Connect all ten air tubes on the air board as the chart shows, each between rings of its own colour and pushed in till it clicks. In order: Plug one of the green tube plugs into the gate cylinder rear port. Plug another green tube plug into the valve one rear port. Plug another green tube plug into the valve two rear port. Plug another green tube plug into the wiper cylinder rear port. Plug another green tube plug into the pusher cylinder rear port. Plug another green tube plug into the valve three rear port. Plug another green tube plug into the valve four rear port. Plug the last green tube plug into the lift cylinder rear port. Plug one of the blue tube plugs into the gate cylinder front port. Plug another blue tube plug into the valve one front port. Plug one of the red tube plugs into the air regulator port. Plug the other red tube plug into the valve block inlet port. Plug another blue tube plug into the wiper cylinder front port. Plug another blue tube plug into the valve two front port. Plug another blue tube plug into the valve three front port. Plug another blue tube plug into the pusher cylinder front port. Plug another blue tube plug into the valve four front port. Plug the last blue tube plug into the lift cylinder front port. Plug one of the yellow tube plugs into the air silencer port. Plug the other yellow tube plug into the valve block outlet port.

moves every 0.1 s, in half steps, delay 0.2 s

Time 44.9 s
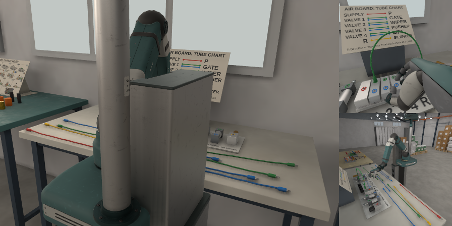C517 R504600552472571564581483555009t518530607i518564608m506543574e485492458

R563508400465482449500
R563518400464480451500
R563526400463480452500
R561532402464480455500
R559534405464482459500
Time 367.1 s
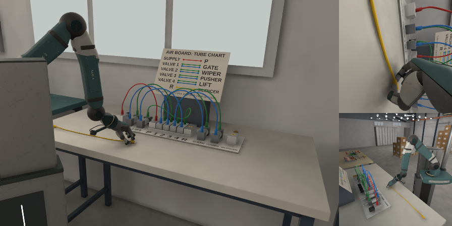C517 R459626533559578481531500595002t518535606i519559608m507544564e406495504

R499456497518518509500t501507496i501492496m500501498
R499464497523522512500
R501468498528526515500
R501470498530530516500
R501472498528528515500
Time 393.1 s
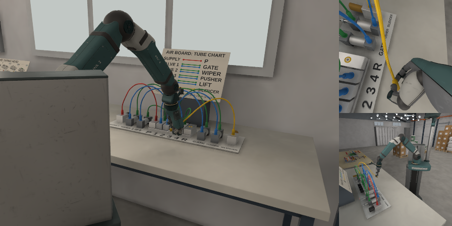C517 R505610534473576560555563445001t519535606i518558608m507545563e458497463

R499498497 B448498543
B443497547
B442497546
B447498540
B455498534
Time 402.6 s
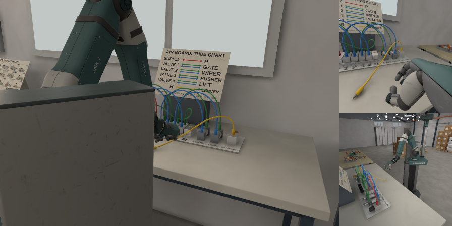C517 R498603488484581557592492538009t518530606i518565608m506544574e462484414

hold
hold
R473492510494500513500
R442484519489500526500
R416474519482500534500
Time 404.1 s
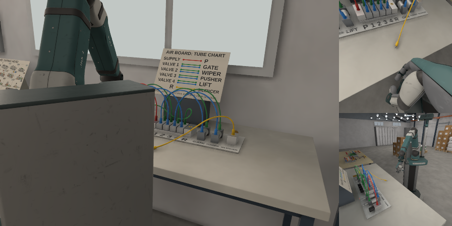C517 R434597492440579512580560504009t518530606i518565608m506544574e441480413

hold
R497502501
hold
hold
hold
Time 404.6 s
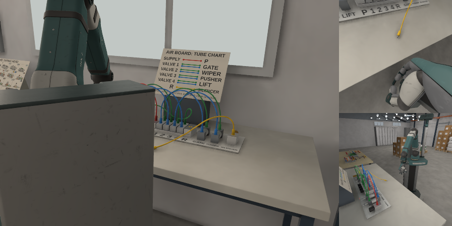C517 R430598492440579509580560500009t518530606i518565608m506544574e439481415

B496500497
R500500500500500500500 B485500487
R501498498 B470501473
R505496496 B457502460
B448502453
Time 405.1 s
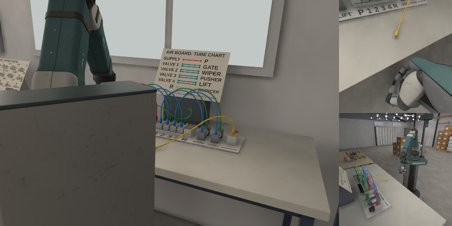C517 R439598487440580511580560497009t518530606i518565608m506544574e445482411

B444502451
R501500498 B446502452
B453502457
B464501467
B478501481
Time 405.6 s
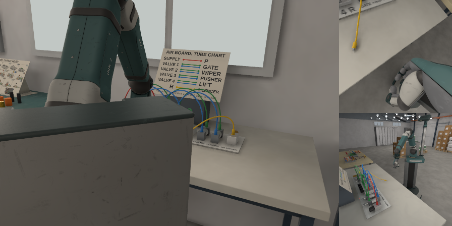C517 R476597462443579522578560483009t518530606i518565608m506544574e468481387

R495502504 B494500491
R495502504 B510500489
B525500475
R501502503 B539499459
B549498446
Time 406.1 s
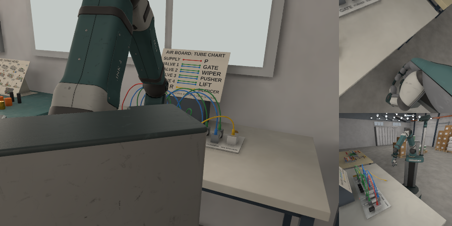C517 R486597462445579527576560477009t518530606i518565608m506544574e472481386

R502502504 B556497439
B560497435
B559497437
B555497441
B547498450
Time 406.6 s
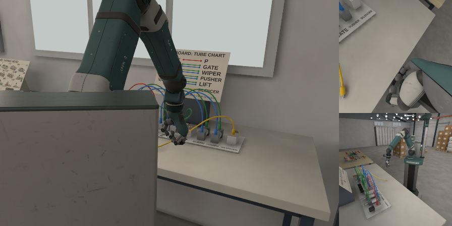C517 R508598485453579538569560460009t518530606i518565608m506544574e476481412

B535499463
R499498497 B521499477
hold
R498498496
R497498498
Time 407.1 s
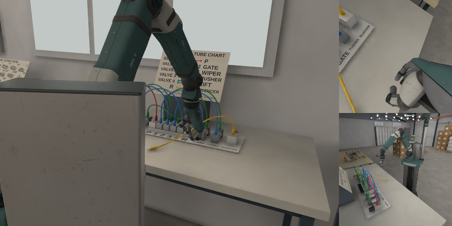C517 R519598492457579543564560453009t518530606i518565608m506544574e481482426

hold
hold
hold
R479512520499508502500
R454526545497516505500
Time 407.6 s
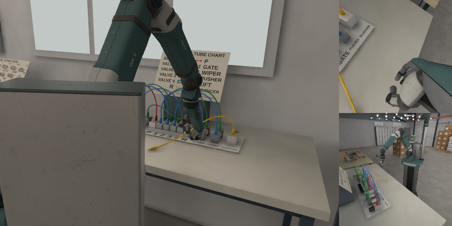C517 R518598493457579543564560453009t518530606i518565608m506544574e480481426

R434538568490522508500
R422544579479528511500
R423540582463528515500
R430532577447524515500
R440520562439518512500
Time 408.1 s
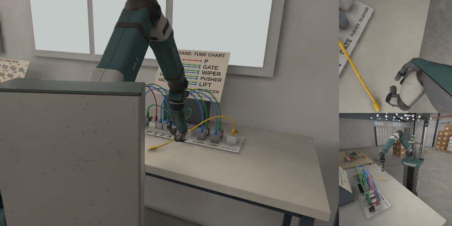C517 R499608512458584535545552427009t518530606i518565608m506544574e479492444

R445510544434514509500
R453516528437512504500
R462530517443510501500
R481542508461506500500
R498546499479504499500
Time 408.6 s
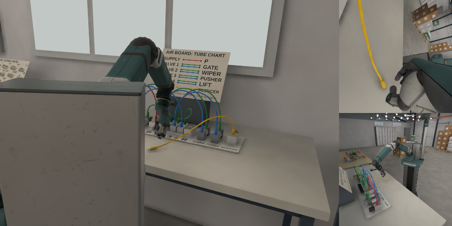C517 R485613520457590494533509406009t518530606i518565608m506544574e476523470

R505528496493502500500
hold
hold
R503500499
hold
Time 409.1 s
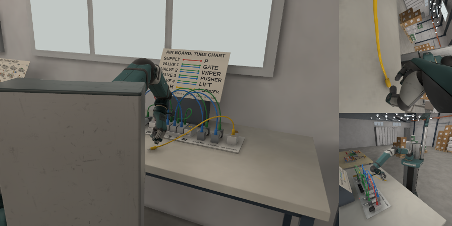C517 R484619519457589486531500405009t518530606i518565608m506544574e476533474

hold
R503500499
hold
R500500500500500500500
R500500500
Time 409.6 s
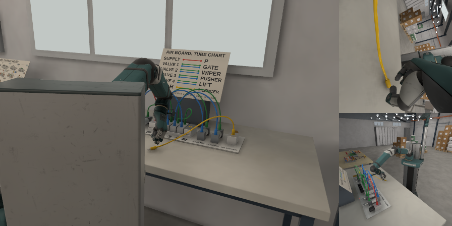C517 R485619519456589486531500405009t518530606i518565608m506544574e477533474

hold
R499508495
R497524486499498502500
R498534485
R499534490
R498526496
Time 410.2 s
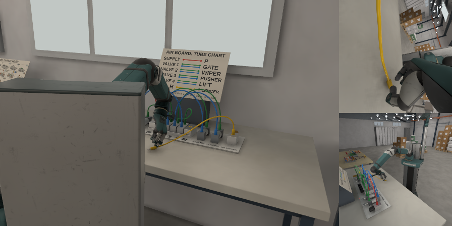C517 R484624517456588485531500405009t518530606i518565608m506544574e477534474

R498512499
hold
hold
hold
hold
hold
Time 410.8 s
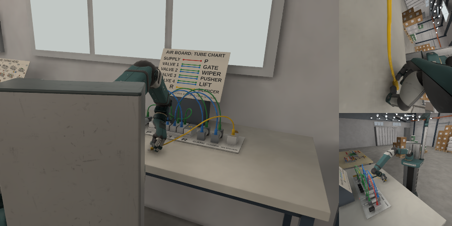C517 R484627516456588485531500405009t518530606i518565608m506544574e477536474

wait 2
Rt499505500i500495500
hold
Rt500504500i501495500
Ri501495500
Rt501500499i501496498
Rt501507495i502491494m500500497
Rt502514491i503486490
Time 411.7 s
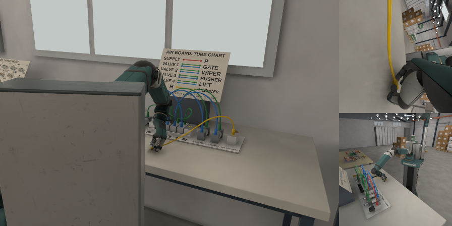C517 R484627516456588485531500405002t518534606i518559609m506544574e477536474

Rt502516491i503485490m500500497
Rt502517491i503484490m500500497
Ri503484491m500500497
Rm500500497
Rm500500497
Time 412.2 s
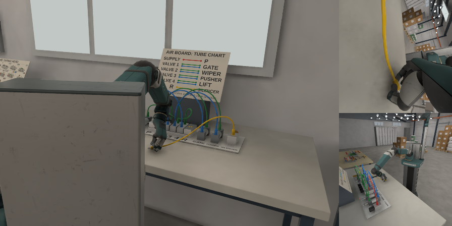C517 R484627516456588485531500405001t518535605i519558607m506544570e477536474

hold
Ri502484490m501500497
R500496500
R500486500m500500497
R500472500502498501500
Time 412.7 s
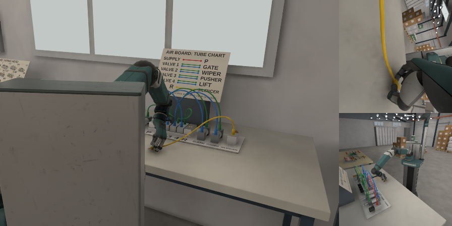C517 R484627516456588485531500405001t518535605i519558608m507544565e477535474

R503462502510496503500
R509456505519494504500m500501499
R514458508527490505500
R515464509532488505500
R516470512533486503500
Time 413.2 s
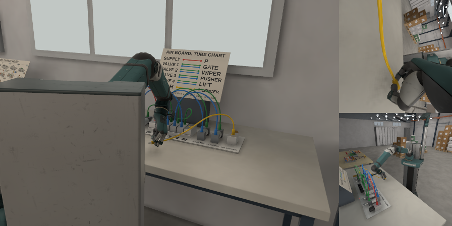C517 R485618518454589493535510407001t518535605i519558608m506544563e477523470

R516472512536484503500
R516472512537482501500
R518470513538480499500
R520470514540480496500
R521470515543478495500
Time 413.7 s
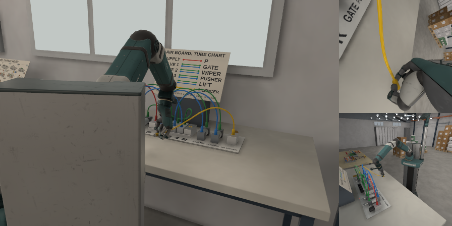C517 R490610522451586515548540422001t518535605i519558608m506545563e477506459

R523470516545474492500
R525470517545472487500
R528472519547472484500
R530474520547472479500
R533476522548470475500
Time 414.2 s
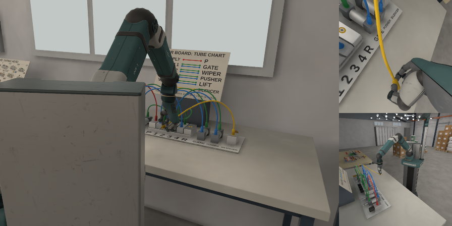C517 R497601528452578539569562462001t518535605i519558608m506545563e476493446

R535480523546470470500
R537486524546472467500
R537490527542474465500
R541496532542476462500
R545502534542478458500
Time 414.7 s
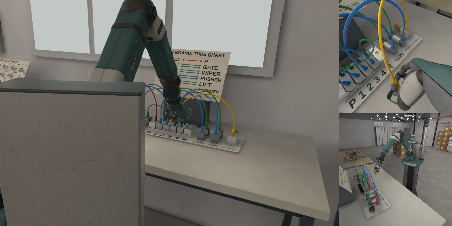C517 R506596534458571556588548504001t518535605i519558608m506545563e477488440

R550510544538480455500
R554516558535484458500
R553528574526490469500
R550536584515496483500
R544536582
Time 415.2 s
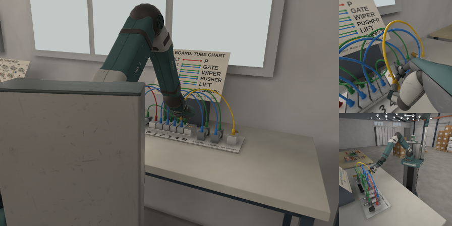C517 R520598550474563573595503531001t518535605i519558608m506545563e484499450

R537532571
R528524554
R520516537t502517491i503482489
R512510519500500500500
hold
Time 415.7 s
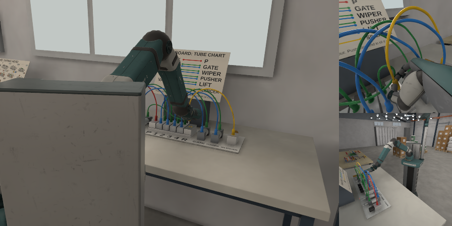C517 R528605567475561575595500532001t518535605i519558608m506545563e489513460

hold
R500500500
hold
R500504500
R503510499
R503516499
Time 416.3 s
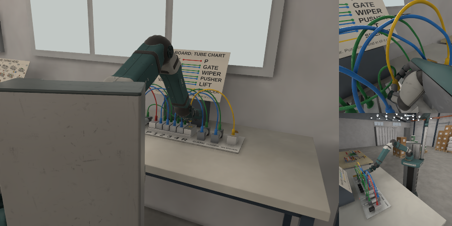C517 R529606568475562575595500532001t518535605i518558608m506545563e489514461

R503516499500500500500
R502516501
R502514501
R500510500
hold
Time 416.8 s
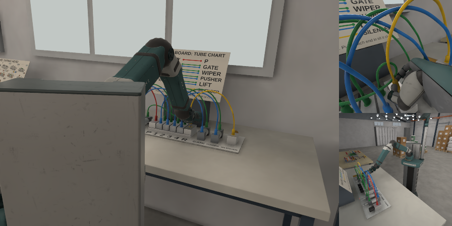C517 R530610568475562575595500532001t518535605i518558608m506545563e490517462

hold
hold
hold
R501504498
R501504494495498497500
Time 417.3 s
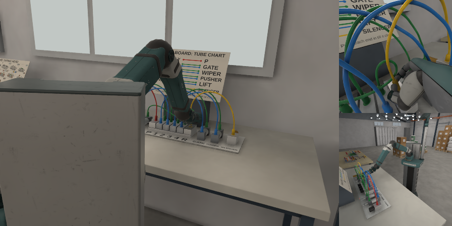C517 R530610568475562575595499532001t518535605i518557608m506545563e490517462

R502502489490496494500
R502502489484492492500
R502502489478488489500
R503502490475486487500
R502502492477486488500
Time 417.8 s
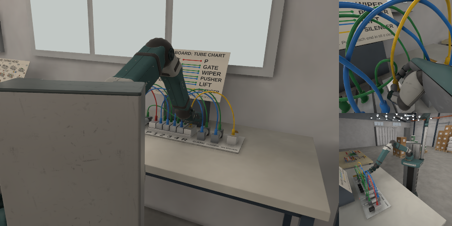C517 R530611566476571566593497537001t519535606i518558608m506545563e490516461

R500504496485492493500
Rt501514492i503488493
hold
hold
Rt501515491i503487492
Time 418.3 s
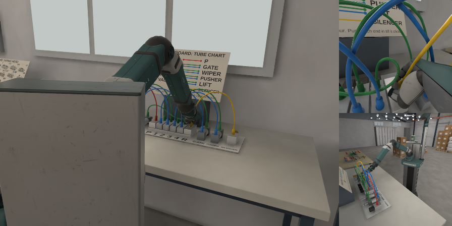C517 R530611565476579557590496544000t519540604i520551605m506545562e490515461

R497498493497500501500
R477484477495498501500t500508495i502494496m500500502
R453468458491496504500t499497501i499505500m500499507
R431454440485494505500t498490502i498513501m500497509
R417448429481492508500t498489503i498512502m500499510
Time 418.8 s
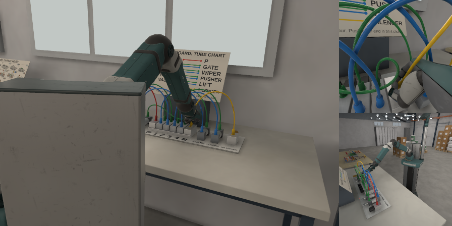C517 R526608560474580554589499545000t519541605i519552606m506544565e487509458

R412446421481492508500t499491502i499509501
R411448419481490508500t500496500i500503501
R410448418480490506500m500501501
R410448418479490508500t500500499
R410448418480488506500
